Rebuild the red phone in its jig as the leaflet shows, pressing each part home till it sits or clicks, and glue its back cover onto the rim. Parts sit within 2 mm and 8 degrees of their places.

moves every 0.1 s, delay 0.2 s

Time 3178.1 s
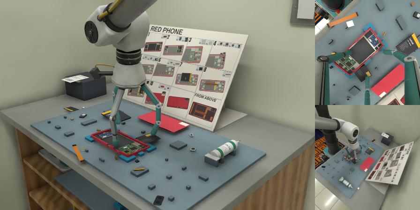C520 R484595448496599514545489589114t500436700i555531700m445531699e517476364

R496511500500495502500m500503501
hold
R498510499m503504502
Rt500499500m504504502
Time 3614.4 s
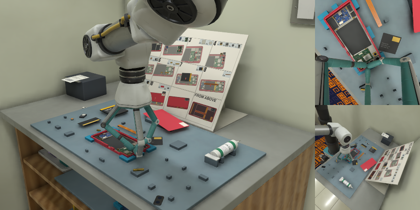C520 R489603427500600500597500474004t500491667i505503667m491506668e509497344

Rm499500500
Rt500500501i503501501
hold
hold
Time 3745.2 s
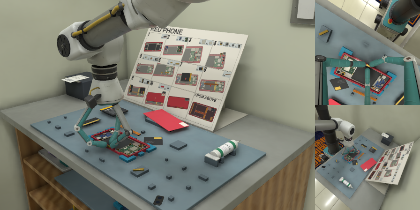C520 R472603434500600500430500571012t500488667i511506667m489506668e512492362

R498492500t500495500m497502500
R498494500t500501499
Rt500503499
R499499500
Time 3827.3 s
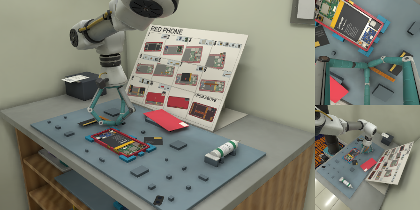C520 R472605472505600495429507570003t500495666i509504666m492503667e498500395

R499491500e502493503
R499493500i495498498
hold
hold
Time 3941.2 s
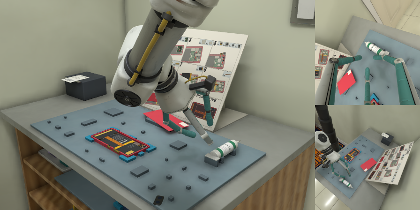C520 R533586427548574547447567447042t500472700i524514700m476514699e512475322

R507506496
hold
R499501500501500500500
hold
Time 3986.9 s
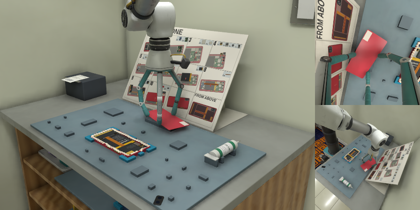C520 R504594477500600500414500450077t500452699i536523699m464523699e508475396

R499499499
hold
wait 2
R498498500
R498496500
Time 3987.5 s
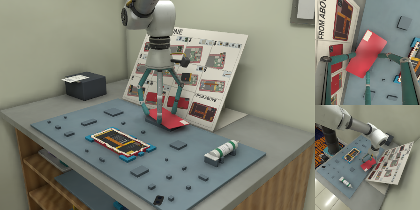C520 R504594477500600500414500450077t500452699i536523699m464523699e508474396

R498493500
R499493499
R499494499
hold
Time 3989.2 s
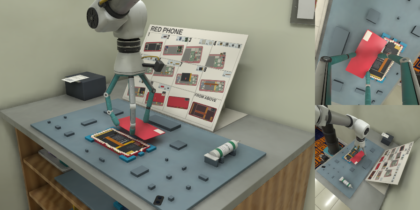C520 R483592452499600500424499435077t500452699i536523699m464523699e515471380

R485507484
R493507493
hold
hold
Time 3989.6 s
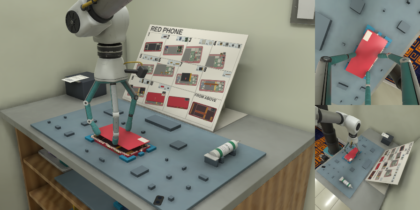C520 R473593441499600499429498429077t500452699i536523699m464523699e516473375

hold
hold
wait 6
R498501499501500498500
R498502498
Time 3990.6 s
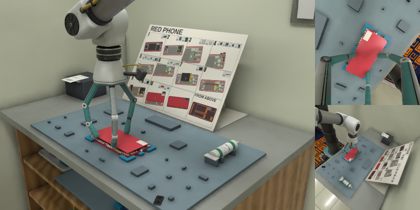C520 R473594441498600499430498429077t500452699i536523699m464523699e516474375

R498504497501500498500
R499504499
hold
hold
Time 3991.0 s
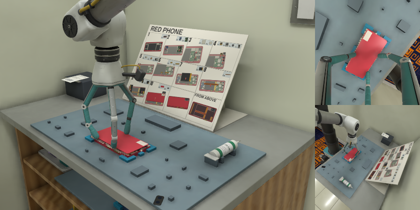C520 R473594440500600500430500429077t500452699i536523699m464523699e515475374

R498501500
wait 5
Rt500506500
Rt500504500i500497500m500498500
Rt500498500i505501500m494501500
Rt500495500i509503500m490504500
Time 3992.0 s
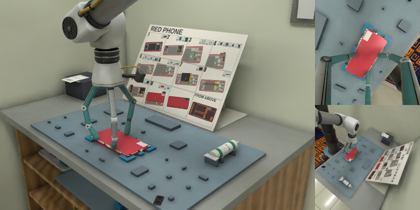C520 R473595441500600500430500429077t500452699i536523699m464523699e515475374

Rt500494500i510504500m490504500
Rt500497500i505503500
Ri502501500m499501500
hold
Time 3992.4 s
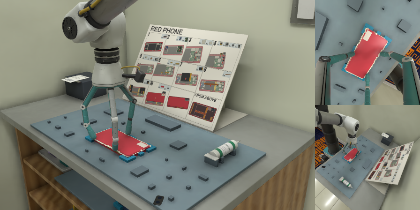C520 R473595441500600500430500429093t500447699i546526699m454526699e515475374

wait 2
R499499499
R499497499
R498494499
R498491500
R498492500
hold
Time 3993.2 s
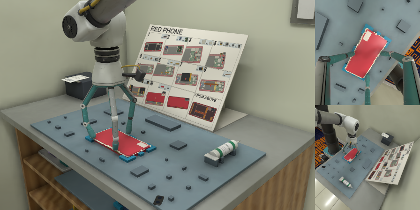C520 R473594440500600500430500429094t500447699i546527699m454527699e516475374

hold
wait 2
R503503501t500506500i495497500m505497500
R507505502t500512500i490494500m510494500
R510506503t500512500i490494500m510494500
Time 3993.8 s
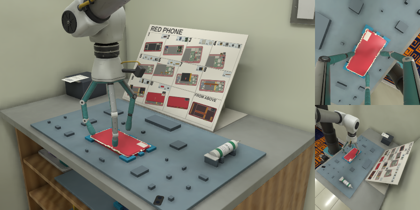C520 R473592441500600500430500429094t500447699i546527699m454527699e516473374

R509505503t500512500i490494500m510494500
R506503502t500511500i490494500m510494500
Rt500503500i496497500m504497500
Rt500505499i493496499m507496499
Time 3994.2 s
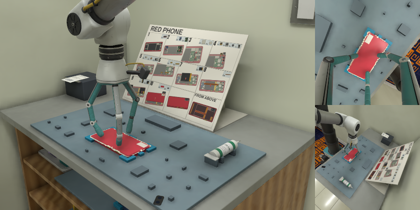C520 R476593441500600500430500429067t500461699i535520699m465520699e516473374

Rt500502500i498499500m502499500
Rt500503500i496498500m504498500
Rt500500501i500500501m500500501
hold
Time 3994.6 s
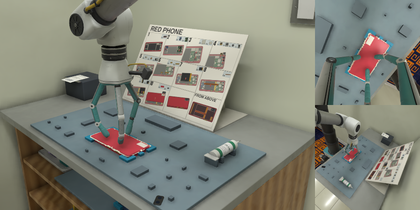C520 R477594442500600500430500429049t500469699i527515699m473515699e516473374

Ri501501500
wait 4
R498502499
R498504499
R498505499
R499505500
R499504500
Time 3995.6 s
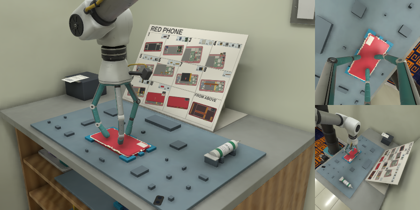C520 R477594442500600500430500429049t500469700i527516699m473515700e516474374

hold
Rm499500500
hold
hold
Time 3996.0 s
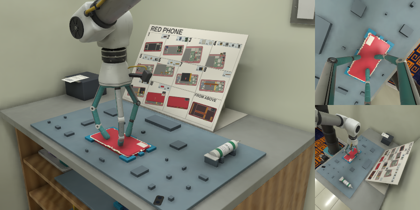C520 R477595442500600500430500429049t500469700i527516699m473516699e516474374

R499501499500501500500
Rt500499500
R499501499500502500500
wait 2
Ri501500501m499500501
hold
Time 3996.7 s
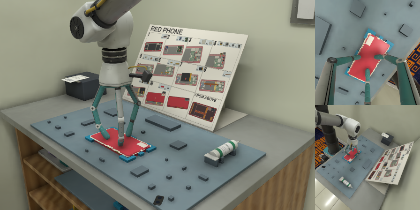C520 R477595442500600500428500430050t500468699i527516699m473516699e516474373

hold
R499502500
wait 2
R499505500
R498508499m498500500
R498511499
R498513499
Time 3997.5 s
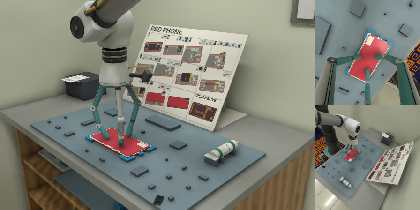C520 R477595442500600500428500430050t500468700i527516700m473516700e516474373

hold
hold
Rt500503500i497498500m502497500
R498513498t500505499i493496499m506495499
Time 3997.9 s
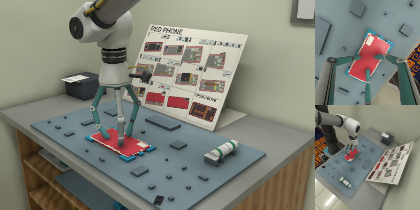C520 R477595442500600500428500430050t500469699i528516699m474517699e516475374

hold
hold
Rt500503500
hold
Rt500502501i498498501m500499501
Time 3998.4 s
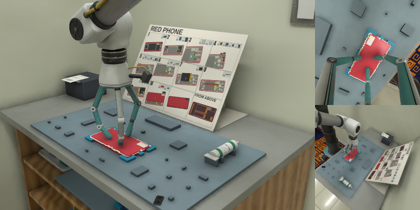C520 R477596442501600501428501430041t500472698i523514697m479513697e515475374

Rt500501501i500499502m498500502
Rt500499501i501500502m497501502
Ri502500502m496501502
Rt500498501i503501502
Rm495502502
hold
hold
Ri504501502
hold
hold
hold
hold
Rt500497501
hold
hold
Ri504502502m494503502
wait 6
R498508497
R498505497
R498503497
R498501497e500497503
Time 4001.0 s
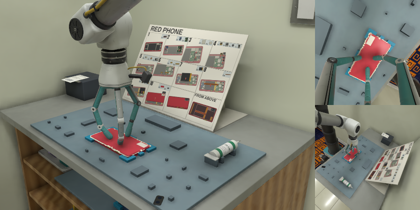C520 R477596442501600501428501430039t500472698i522513697m479512697e515475374

R498500497
hold
hold
hold
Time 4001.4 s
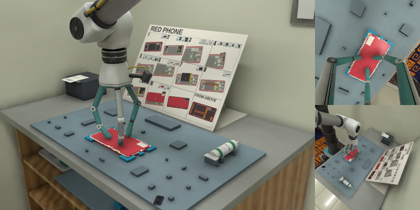C520 R477595442500600500428500430045t500470699i524514698m476514698e516474374

hold
R498494499t500505499i496497499m505497499
R500488495500499499500t500506499i494497499m507496499
R506486481500496499500
R513491463500491500500t500504500i496498500m504498500
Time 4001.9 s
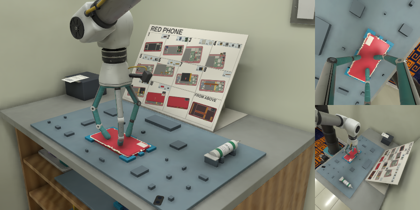C520 R477595442500600500428500430045t500471699i524514699m475514699e516474374

R519497447500487500500t500501502i500500502m500500502e506498441
R521500439500485500500t500501502i499499502m501499502e503501431
R522501435500484500500t500503501i498498501m503499501e498503424
R523501435500484500500t500501500i499499500m501500500e494498426
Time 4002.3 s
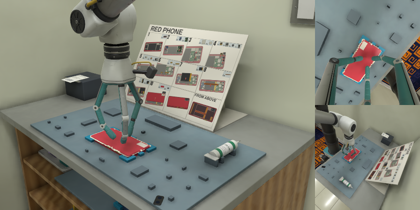C520 R481591432500600500434500425032t500477699i519511699m481511699e518471363

R523501435500484500500t500506498i494496498m507497498e490494425
R523501435500484500500t500503500i498499500m501499500e485494429
R523500436500484499500t500503499i497498499m503498499e483488434
R522500438499484499500t500504499i494497498m505497498e481487440
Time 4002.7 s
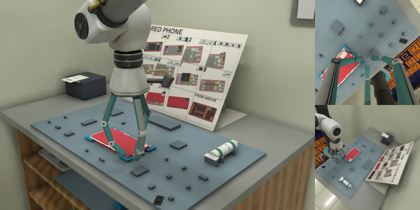C520 R489591411500600500449500414026t500479699i517509699m484509699e517471337

R519501445499486499500t500500501i501501500m498501500e482486451
R516501454499488500500
R512501467500492500500t500498501
R507501477500495500500
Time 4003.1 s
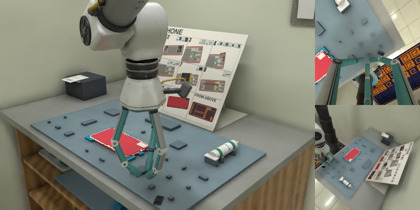C520 R497591391500600500465500406016t500484699i512507698m488507698e511467315

R503501487500497500500
hold
Ri500500501
hold
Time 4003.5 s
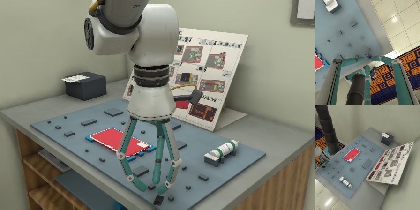C520 R501591381500600500473500404023t500482700i516509699m484509699e506464306

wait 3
R501504501t500502499i497498499m501499500
R503508502499499500500t500505499i494496498m504497499
R505511503t500501500i498499499m501500500
R505513503t500503499i496498499m504498499
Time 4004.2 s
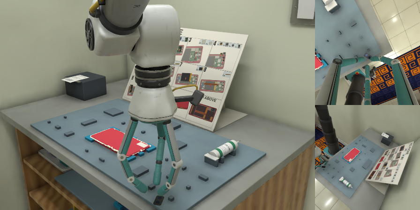C520 R501592381500600500473500404021t500483699i514508699m485509699e506464306

R503512502500499499500t500498501i503502501m499501501
R501511500
R499509500t500498501
R499507500500500500500
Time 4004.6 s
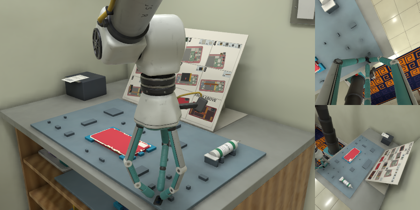C520 R503596382500600499474499403017t500485699i512507699m487508699e508466309

R498505500
hold
hold
Rt500501500i499499500m501499500
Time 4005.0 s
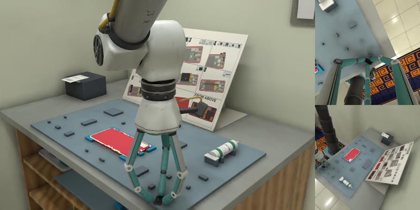C520 R503598382500600500475500403020t500484700i514508699m486508699e509467311

Rt500504499i495497499m505497499
Rm505497498
Rt500504499i496498499m505497499
Rt500499501i502501501m499500501
R498501499m498501501
hold
Ri501501500
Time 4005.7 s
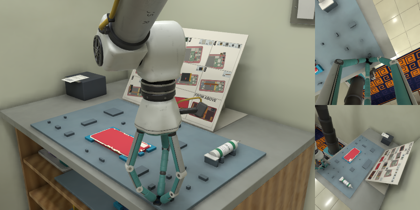C520 R503598382500600499475499403012t500488699i511506699m490506699e509467311

hold
hold
Rt500499500
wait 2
Rt500504501i497498501m503498501
hold
